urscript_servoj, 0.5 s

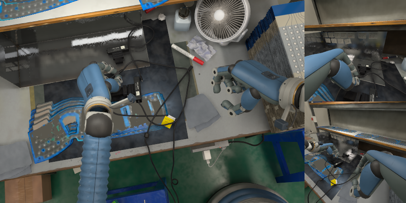R joints 108 11 83 92 77 51 -96, 669 237 205, -11 41 -90, 97 26 0, 12, tips 29 48 176, 31 103 178, 10 70 119, -18 65 106. L joints 66 66 117 83 -117 -43 61, 859 578 66, 34 -37 -86, -85 -52 -11, 0, tips 29 -58 197, 33 -89 200, 11 -72 101, -18 -68 90. Torso joints 97. Camera 495 495 1066, 23 -4 -97, -18 -98 0
servoj([1.8819, 0.1911, 1.4403, 1.5994, 1.3387, 0.8936, -1.6677]) # right
rq_move(235) # right
set_thumb([0.029, 0.048, 0.176]) # right
set_index([0.031, 0.103, 0.178]) # right
set_middle([0.010, 0.070, 0.119]) # right
set_ring([-0.018, 0.065, 0.106]) # right
servoj([1.1436, 1.1586, 2.0462, 1.4401, -2.0456, -0.7584, 1.0618]) # left
rq_move(255) # left
set_thumb([0.029, -0.058, 0.197]) # left
set_index([0.033, -0.089, 0.200]) # left
set_middle([0.011, -0.072, 0.101]) # left
set_ring([-0.018, -0.068, 0.090]) # left
set_torso([0.097])

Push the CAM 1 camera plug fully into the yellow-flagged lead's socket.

servoj([1.8804, 0.1906, 1.4394, 1.5991, 1.3376, 0.8923, -1.6677]) # right
servoj([1.1134, 1.1370, 2.0224, 1.4040, -2.0728, -0.7215, 1.0414]) # left
rq_move(254) # left
set_thumb([0.037, -0.087, 0.186]) # left
set_index([0.036, -0.059, 0.187]) # left
set_ring([-0.018, -0.068, 0.091]) # left
set_torso([0.098])
